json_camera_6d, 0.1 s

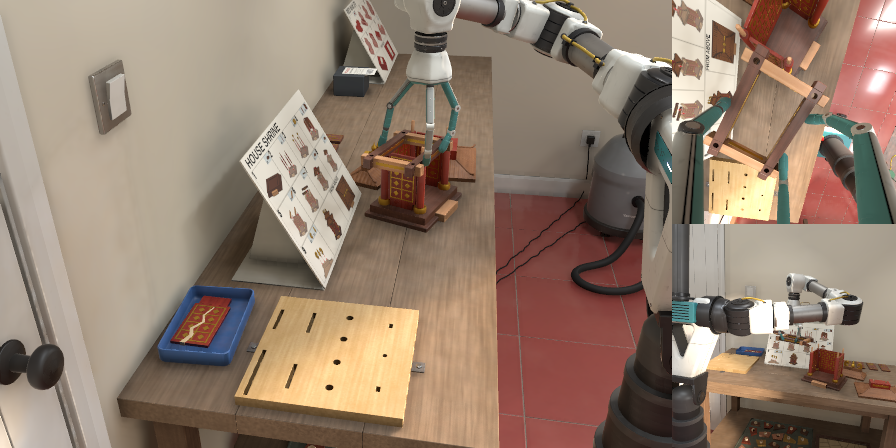R 176 -144 1314, 1 88 48, 85 24 -46, 106, tips 0 -95 200, 37 20 199, -37 20 200. Base. Camera 724, -2 -87 -49
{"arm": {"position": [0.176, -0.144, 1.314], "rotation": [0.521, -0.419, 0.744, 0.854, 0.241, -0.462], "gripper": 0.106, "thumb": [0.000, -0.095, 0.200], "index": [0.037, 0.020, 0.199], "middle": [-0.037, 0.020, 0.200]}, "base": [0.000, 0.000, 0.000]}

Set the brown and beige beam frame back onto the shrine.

{"arm": {"position": [0.191, -0.186, 1.367], "rotation": [0.521, -0.424, 0.741, 0.854, 0.242, -0.461], "gripper": 0.091, "thumb": [0.000, -0.084, 0.204], "index": [0.033, 0.013, 0.199], "middle": [-0.033, 0.012, 0.199]}, "base": [0.000, 0.000, 0.000]}
